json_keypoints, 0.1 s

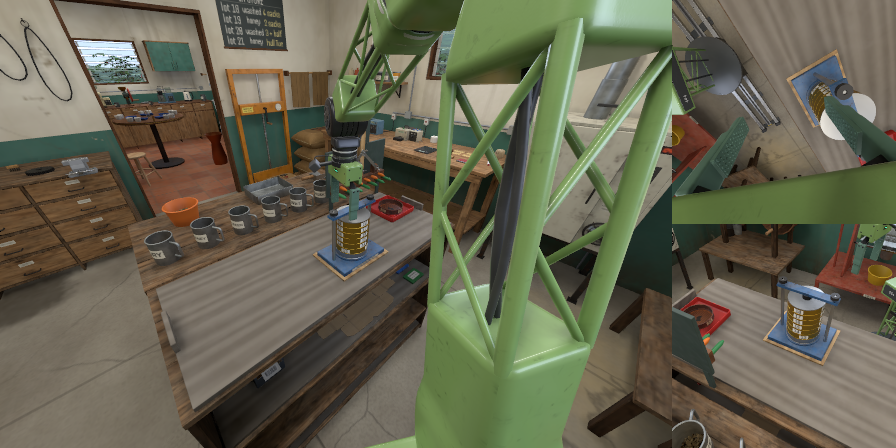R 631 49 341, 0 0 -100, 96 27 0, 104. Base. Head -10 33. Camera 28 179 681, 83 -15 -54, -18 -98 0
{"arm": {"points": [630.8, 49.0, 461.4, 571.1, 32.9, 341.3, 690.5, 65.9, 341.5]}, "base": [0.0, 0.0, 0.000], "head": [-0.176, 0.576]}

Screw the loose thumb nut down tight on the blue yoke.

{"arm": {"points": [631.0, 49.5, 459.8, 571.3, 33.5, 339.7, 690.7, 66.4, 339.9]}}
